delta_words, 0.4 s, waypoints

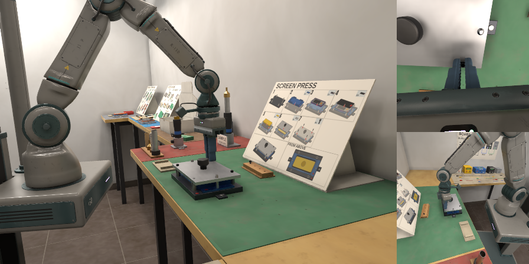R 25 225 937, 0 100 0, -48 0 88, 7. Base. Camera 283, -1 16 99, 100 6 0

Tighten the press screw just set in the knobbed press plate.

R right 1 near 1 cw 54 close 7 B500500500
